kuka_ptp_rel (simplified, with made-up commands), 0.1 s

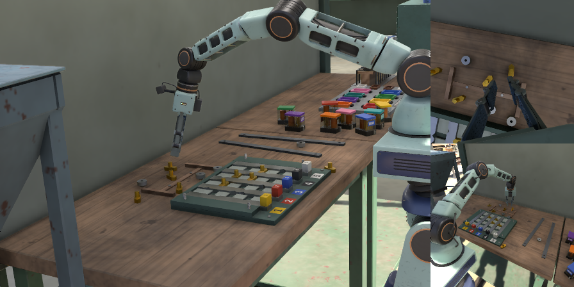R joints -11 62 -23 56 33 54 -43, 750 34 963, 22 12 -97, 45 -89 0, 30. Torso joints 439. Base. Camera -335 1634 1539, 49 -83 -28, -87 -49 -6

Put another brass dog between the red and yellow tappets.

PTP_REL {A1 1.24, A2 2.88, A3 -0.17, A4 -5.07, A5 -0.04, A6 1.60, A7 1.88}
